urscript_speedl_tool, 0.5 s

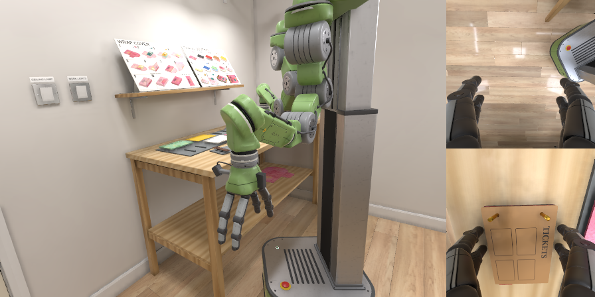R 241 304 1488, 0 100 0, -81 0 59, 124, tips 18 -70 147, 18 70 147, -18 70 147, -18 -70 146. L 34 318 500, 0 100 0, 63 0 78, 126, tips 18 74 147, 18 -74 147, -18 -74 147, -18 74 147. Base. Camera 324, -2 25 97, 100 7 0

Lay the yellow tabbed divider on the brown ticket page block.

speedl(in_tool([0.001, 0.002, -0.054, 0.00, 0.00, 0.00]), a=5) # right
rq_move(5) # right
set_thumb([0.000, 0.000, 0.000]) # right
set_index([0.000, 0.000, 0.000]) # right
set_middle([0.000, 0.000, 0.000]) # right
set_ring([0.000, 0.000, 0.000]) # right
speedl(in_tool([0.000, 0.000, 0.000, 0.00, 0.00, 0.00]), a=5) # left
rq_move(0) # left
set_thumb([0.000, 0.000, 0.000]) # left
set_index([0.000, 0.000, 0.000]) # left
set_middle([0.000, 0.000, 0.000]) # left
set_ring([0.000, 0.000, 0.000]) # left
set_base([0.000, 0.000, 0.000])
